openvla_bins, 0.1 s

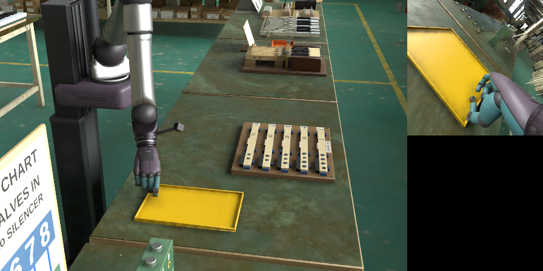R -146 169 1496, 1 91 42, 14 42 -90, 16, tips 17 26 106, 17 69 108, 6 43 74, -10 40 66, -22 39 60. Base. Camera 1621, 0 -91 -42

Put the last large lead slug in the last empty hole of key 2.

128 131 130 128 128 128 24 128 130 128 128 126 128 128 128 128 128 128 128 128 128 128 128 128 128
